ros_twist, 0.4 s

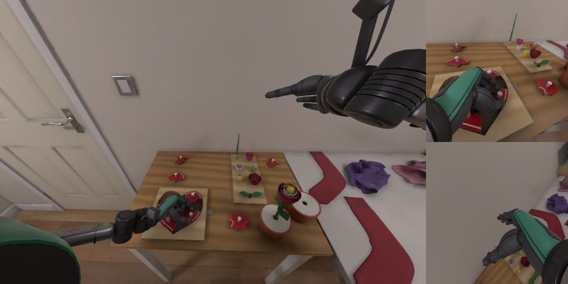R 517 -64 456, 63 67 -39, 71 -70 -6, 96, tips 15 -12 123, 21 106 124, 4 106 125, -13 107 122, -28 104 102. L 344 185 33, 14 -68 -72, -98 -18 -3, 14, tips 15 -26 124, 15 -66 125, 7 -44 68, -10 -41 61, -21 -40 56. Camera 112 23 581, 76 21 -61, 26 -97 -2

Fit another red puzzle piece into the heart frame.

right_twist: {linear: {x: 0.000, y: 0.000, z: 0.000}, angular: {x: 0.00, y: 0.00, z: 0.00}}
right_gripper: {position: 0.096}
right_thumb: {thumb_x: 0.000, thumb_y: 0.000, thumb_z: 0.000}
right_index: {index_x: 0.000, index_y: 0.000, index_z: 0.000}
right_middle: {middle_x: 0.000, middle_y: 0.000, middle_z: 0.000}
right_ring: {ring_x: 0.000, ring_y: 0.000, ring_z: 0.000}
right_little: {little_x: 0.000, little_y: 0.000, little_z: 0.000}
left_twist: {linear: {x: 0.002, y: 0.002, z: 0.028}, angular: {x: 0.00, y: 0.00, z: 0.00}}
left_gripper: {position: 0.023}
left_thumb: {thumb_x: 0.000, thumb_y: 0.013, thumb_z: 0.000}
left_index: {index_x: 0.001, index_y: -0.015, index_z: -0.001}
left_middle: {middle_x: -0.001, middle_y: 0.000, middle_z: 0.005}
left_ring: {ring_x: 0.000, ring_y: 0.001, ring_z: 0.008}
left_little: {little_x: -0.001, little_y: -0.001, little_z: 0.006}
